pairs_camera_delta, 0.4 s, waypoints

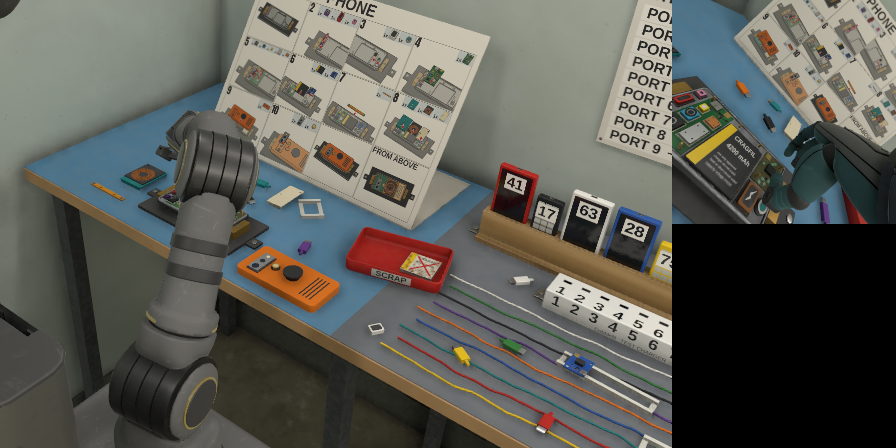R -188 -33 1368, -7 82 56, 59 -42 69, 16, tips 14 20 90, 14 59 91, 5 37 62. Base. Camera 804, 7 -82 -56

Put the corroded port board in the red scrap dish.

position x=+0 y=+6 z=+3 rotation rx=+0.3 ry=-0.2 rz=+0.0 grip=-5 thumb thumb_x=+0 thumb_y=+2 thumb_z=+0 index index_x=+0 index_y=-6 index_z=+1 middle middle_x=+1 middle_y=+0 middle_z=+0 | base forward=+0 left=+0 turn_left=+0.0
